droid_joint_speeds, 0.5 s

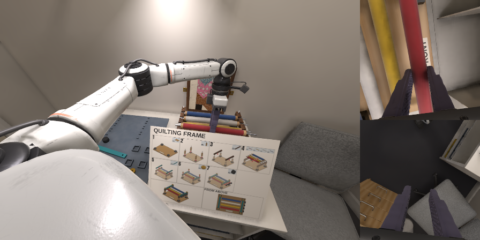R joints 134 78 -101 118 -65 113 -97, 321 -361 323, 0 0 -100, 61 79 0, 34. L joints 93 31 -91 69 101 -96 158, 537 198 167, -15 -8 -98, -85 -50 17, 27. Torso joints 395. Base. Head 40 40. Camera 136 54 554, 58 49 -64, 64 -76 0

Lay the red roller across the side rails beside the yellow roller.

[0.01, -0.01, 0.01, -0.02, 0.01, 0.01, 0.00, 0.73, 0.02, -0.02, -0.08, -0.02, 0.05, 0.06, -0.01, 0.99, -0.007, 0.000, 0.000, 0.000, 0.00, 0.00]
